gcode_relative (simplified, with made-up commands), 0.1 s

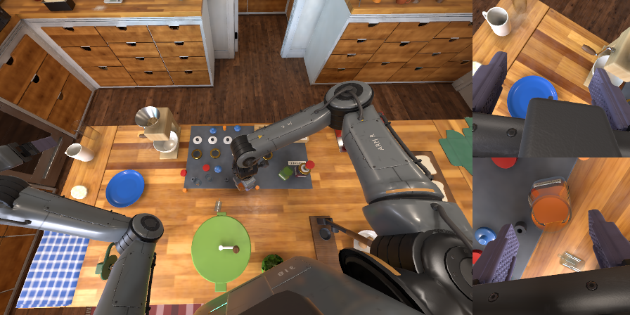R 351 -117 1056, 0 0 -100, -98 -19 0, 78. L 613 440 1362, 71 0 -70, 0 -100 0, 94. Base. Head -23 69. Camera 211 -22 1768, 33 -14 -93, -40 -92 0

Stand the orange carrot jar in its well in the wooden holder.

T1 G91 G1 X0.5 Y0.2 Z-2.6
